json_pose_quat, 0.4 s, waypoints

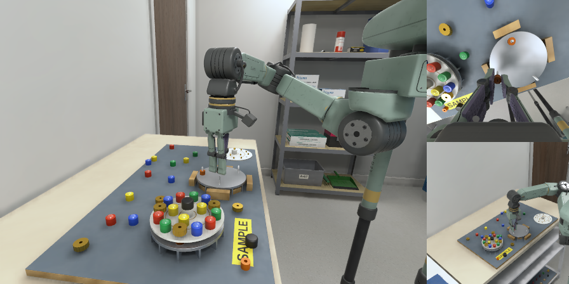R 595 65 95, 0 0 -100, -38 -92 0, 13. Base. Camera 542 596 315, 13 -95 -28, -99 -14 2
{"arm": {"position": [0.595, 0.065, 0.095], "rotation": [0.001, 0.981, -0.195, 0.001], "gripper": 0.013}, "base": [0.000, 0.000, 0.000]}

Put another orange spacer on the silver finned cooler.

{"arm": {"position": [0.595, 0.065, 0.089], "rotation": [0.000, 0.981, -0.195, 0.001], "gripper": 0.000}}
